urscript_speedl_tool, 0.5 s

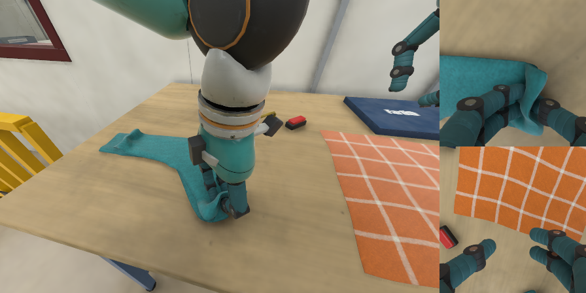R 289 80 233, -1 100 0, 8 0 -100, 37, tips 0 -27 145, 12 27 147, -12 26 147. L -1 226 161, -7 99 14, 45 15 -88, 0, tips 0 24 144, 12 7 143, -12 7 143. Base. Head 18 39. Camera 249, 0 63 78, 100 0 0

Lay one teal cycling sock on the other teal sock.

speedl(in_tool([0.000, 0.000, 0.000, 0.00, 0.00, 0.00]), a=5) # right
rq_move(180) # right
set_thumb([0.000, 0.000, 0.000]) # right
set_index([0.000, 0.000, 0.000]) # right
set_middle([0.000, 0.000, 0.000]) # right
speedl(in_tool([0.001, -0.021, -0.028, -0.33, -0.01, 0.00]), a=5) # left
rq_move(255) # left
set_thumb([0.000, 0.000, 0.000]) # left
set_index([0.000, 0.000, 0.000]) # left
set_middle([0.000, 0.000, 0.000]) # left
set_base([0.000, 0.000, 0.000])
set_head([0.00, 0.00])
